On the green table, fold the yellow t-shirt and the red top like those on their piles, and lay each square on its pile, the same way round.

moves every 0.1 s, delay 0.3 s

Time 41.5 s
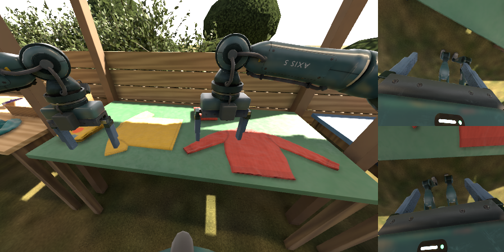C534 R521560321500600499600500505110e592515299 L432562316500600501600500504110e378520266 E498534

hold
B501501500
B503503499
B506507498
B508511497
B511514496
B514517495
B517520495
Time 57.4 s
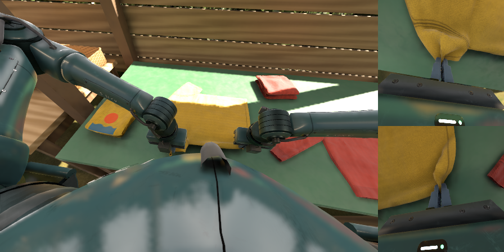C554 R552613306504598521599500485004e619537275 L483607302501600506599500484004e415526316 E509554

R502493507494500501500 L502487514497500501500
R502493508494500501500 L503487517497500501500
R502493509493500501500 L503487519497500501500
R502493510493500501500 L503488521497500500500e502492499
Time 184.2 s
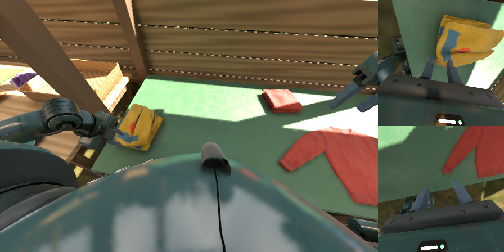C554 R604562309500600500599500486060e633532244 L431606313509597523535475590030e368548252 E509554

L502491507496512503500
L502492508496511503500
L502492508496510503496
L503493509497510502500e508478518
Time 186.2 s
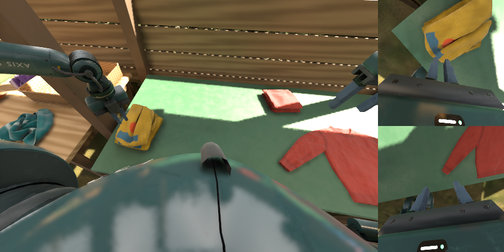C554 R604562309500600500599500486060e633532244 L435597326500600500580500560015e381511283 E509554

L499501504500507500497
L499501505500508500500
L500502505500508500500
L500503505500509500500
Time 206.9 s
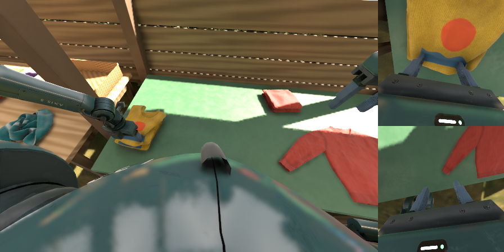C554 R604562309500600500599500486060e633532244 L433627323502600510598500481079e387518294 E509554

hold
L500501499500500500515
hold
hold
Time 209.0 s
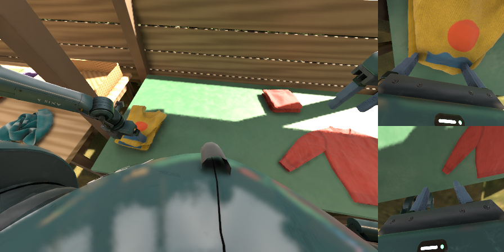C554 R604562309500600500599500486060e633532244 L433624323502600510598500481100e386516292 E509554

L501485505
L501486507501500500485
L501488510502500500500
L502489513502500500477
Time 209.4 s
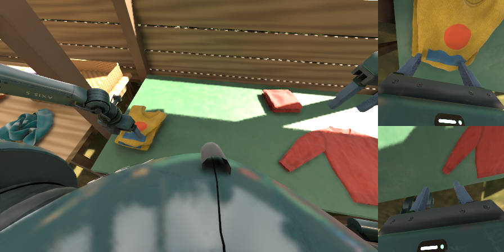C554 R604562309500600500599500486060e633532244 L434617325503599510598499481088e384513289 E509554

L503489519503500499500
L504489522504500499476
L504491525504500499500
L504493526503500500480
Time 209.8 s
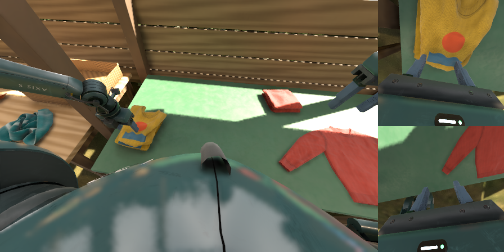C554 R604562309500600500599500486060e633532244 L434612330503599512598500481060e385511289 E509554

L504496525503500500500
L503499522504500499494
L502501520504500499500
L502502518504500499497
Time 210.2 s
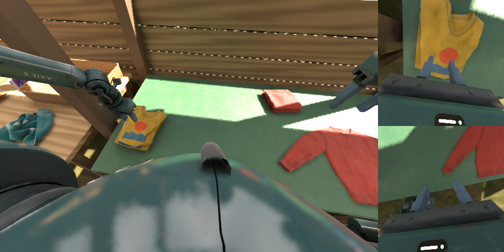C554 R604562309500600500599500486060e633532244 L436608342504598518598500481029e389509293 E509554

L502504517504500499500
L501505516504500500500
L501506514503500500500
L501507512503500499497
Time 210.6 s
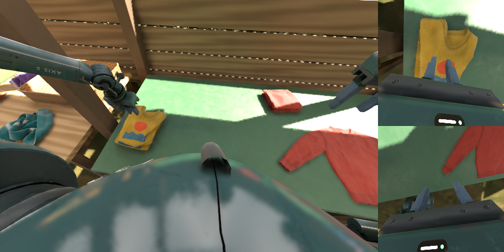C554 R604562309500600500599500486060e633532244 L437609349505597523598499481023e391510296 E509554

L501507511
L500506510502500500500
L501503507
hold
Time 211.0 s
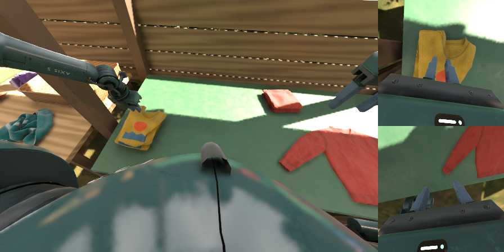C554 R604562309500600500599500486060e633532244 L438612355506596527598499481020e394512299 E509554

L500500500
hold
L499500499500499500503
L499499498499497500500
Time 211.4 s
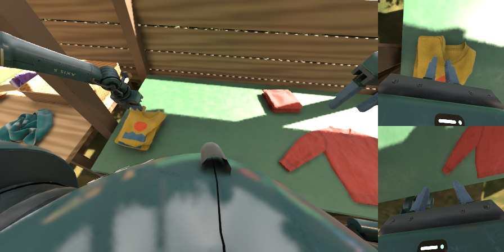C554 R604562309500600500599500486060e633532244 L438613357506596529598500481020e395512300 E509554

L498497498499494500506e498500498
L498496497498493499500
L498497497498493499504
L498497497498492500500
L498497496498491500505
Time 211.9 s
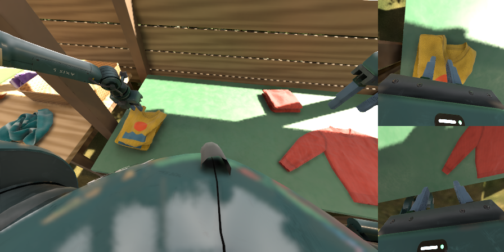C554 R604562309500600500599500486060e633532244 L437612356504596528599499487027e394512299 E509554

L498496496498491500500
L498497496497491500505
L498497496497491499500
L498497496497490499507
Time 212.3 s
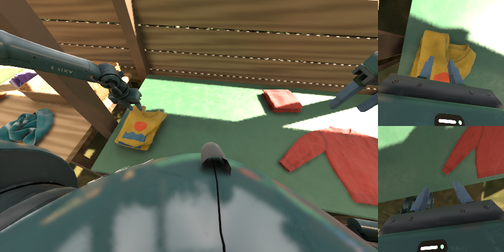C554 R604562309500600500599500486060e633532244 L436611355502597525600498499036e394511299 E509554

L497497495497489500500
L497497496497488500506
L498498496497488499500
L497498495496487499507
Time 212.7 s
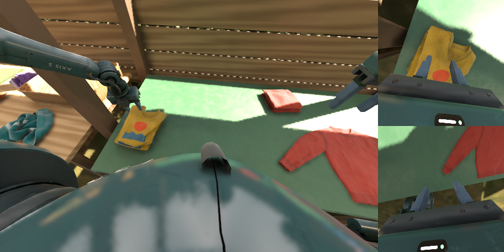C554 R604562309500600500599500486060e633532244 L436609353499598521599498514048e394510299 E509554

L497498495496486499500
L497499496496486500508
L497500496496486500500
L497500495496486499506
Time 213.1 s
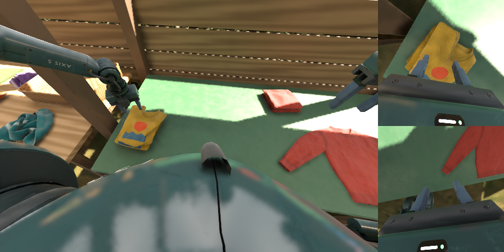C554 R604562309500600500599500486060e633532244 L434608351497599516594498533062e395509299 E509554

L497500495497485499500
L497500496498485499507
L497501496499485498500
L497502496499485498506e495504497
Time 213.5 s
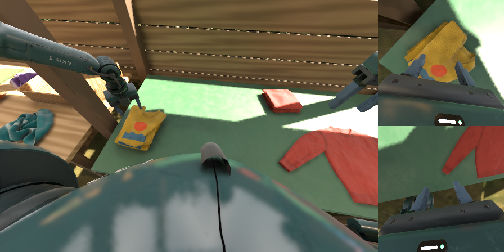C554 R604562309500600500599500486060e633532244 L433608349495599509585500553076e396508299 E509554

L497503496498486498500
L497504497498486498506
L498504497499486499500
L498504497499487499505
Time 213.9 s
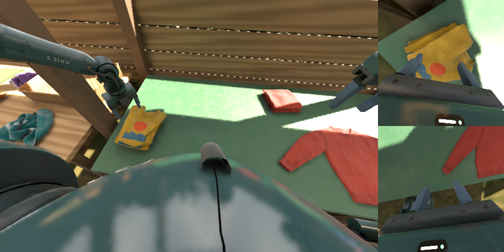C554 R604562309500600500599500486060e633532244 L432609347496600506570499571089e394509298 E509554

L498504497499488498500
L498505497499488498505
L498506497499488499500
L499506498499489499504
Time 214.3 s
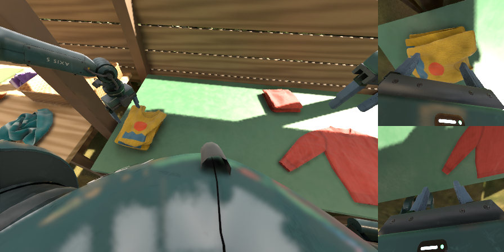C554 R604562309500600500599500486060e633531244 L431610346497600503554499584100e394510298 E509554

L500506499499490499500
L499506498499491499500
L499507498499492499500
L500510498500493500500
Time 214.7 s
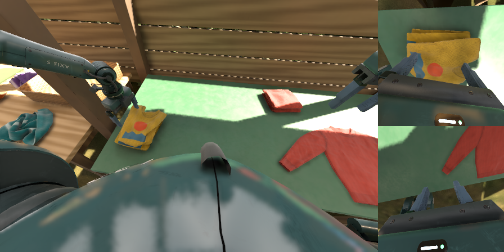C554 R604562309500600500599500486060e633531244 L430613345499600501537499593109e394511299 E509554

L500514499500495500500
L500517499500496500500
L499519499500495500500
L499518499500496500500
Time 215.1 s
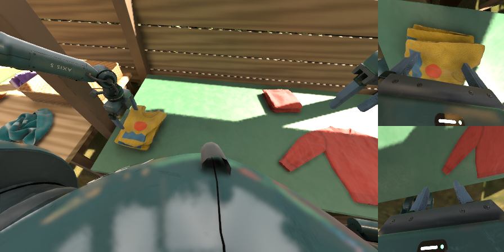C554 R604562309500600500599500486060e633531244 L430617344500600500527500596109e395513300 E509554

L500511499
hold
L500500500
L500500500500499500500
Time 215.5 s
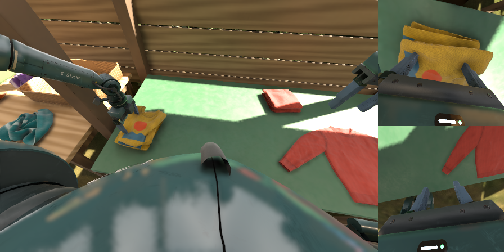C554 R604562309500600500599500486060e633531244 L430624344500600500522500598109e396516303 E509554

L500500500
hold
hold
hold
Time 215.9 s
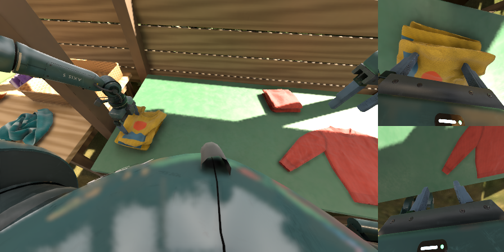C554 R604562309500600500599500486060e633531244 L430625344500600500521500598109e397516303 E509554

hold
L500501500
hold
L500502500
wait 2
L500501500
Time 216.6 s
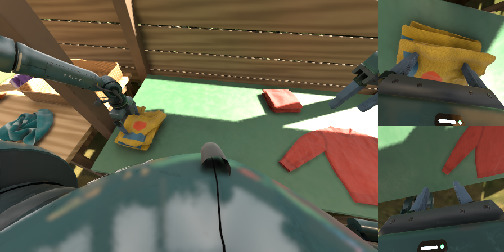C554 R604562309500600500599500486060e633531244 L430625344500600500521500598109e397516303 E509554

L500502500
hold
L499501500
L498501500
L497502499
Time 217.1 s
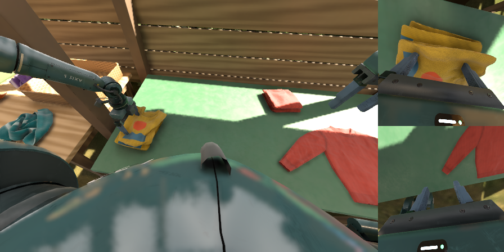C554 R604562309500600500599500486060e633531244 L430626344500600500521500598109e397516303 E509554

L496502499
L496501499
L496500500
L496501500
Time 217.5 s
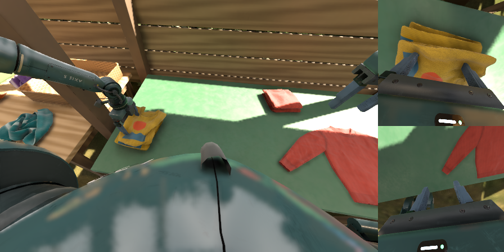C554 R604562309500600500599500486060e633531244 L429626343500600500521500598109e396517303 E509554

L496501499
L497501499
L497500499
L496501499
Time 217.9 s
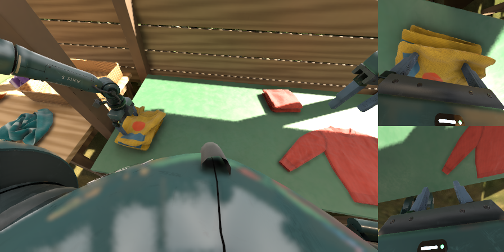C554 R604562309500600500599500486060e633531244 L427626343500600500521500598109e395517302 E509554

L496501500
L496501500
L496501499
L496501499
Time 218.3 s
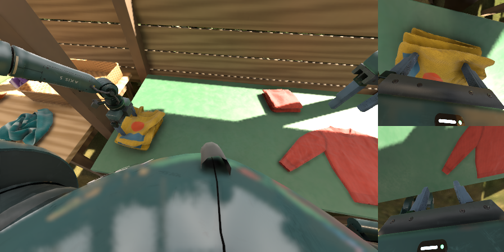C554 R604562309500600500599500486060e633531244 L426627343500600500521500598109e394517302 E509554

L497501500
L497501500
L496501499
L496501499
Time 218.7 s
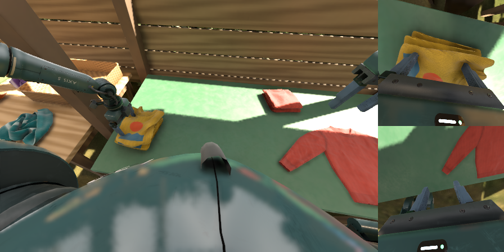C554 R604562309500600500599500486060e633531244 L424627343500600500521500598109e393517301 E509554

L496501499
L496501500
hold
L499500500
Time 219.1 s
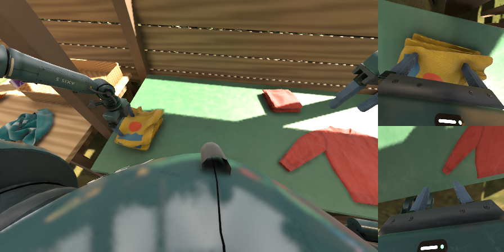C554 R604562309500600500599500486060e633531244 L423627343500600500521500598109e393518300 E509554

hold
hold
hold
hold
hold
